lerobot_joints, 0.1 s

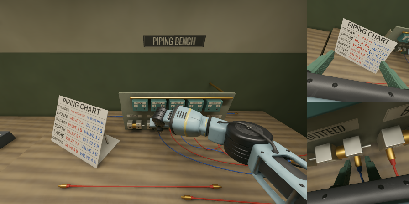R joints 102 8 -96 64 60 -65 66, 671 -35 917, 49 0 -87, -2 -100 -1, 34. L joints 82 129 -45 123 121 -41 -5, 360 516 1251, 83 -9 -55, -11 -99 0, 110. Torso joints 461. Base. Camera 170 0 1403, 87 0 -49, 0 -100 0
{"right_j1.pos": 102.3, "right_j2.pos": 8.2, "right_j3.pos": -96.4, "right_j4.pos": 63.7, "right_j5.pos": 59.8, "right_j6.pos": -65.2, "right_j7.pos": 65.6, "right_grip.pos": 31, "left_j1.pos": 81.6, "left_j2.pos": 129.1, "left_j3.pos": -45.1, "left_j4.pos": 123.4, "left_j5.pos": 120.6, "left_j6.pos": -41.4, "left_j7.pos": -4.6, "left_grip.pos": 100, "t1.pos": 460.8, "forward.pos": 0.0, "left.pos": 0.0, "turn_left.pos": 0.0}

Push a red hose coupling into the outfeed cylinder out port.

{"right_j1.pos": 105.1, "right_j2.pos": 10.3, "right_j3.pos": -97.4, "right_j4.pos": 69.3, "right_j5.pos": 61.3, "right_j6.pos": -66.9, "right_j7.pos": 67.9, "right_grip.pos": 31, "left_j1.pos": 81.7, "left_j2.pos": 129.2, "left_j3.pos": -45.0, "left_j4.pos": 123.4, "left_j5.pos": 120.6, "left_j6.pos": -41.4, "left_j7.pos": -4.6, "left_grip.pos": 100, "t1.pos": 460.5, "forward.pos": 0.0, "left.pos": 0.0, "turn_left.pos": 0.0}
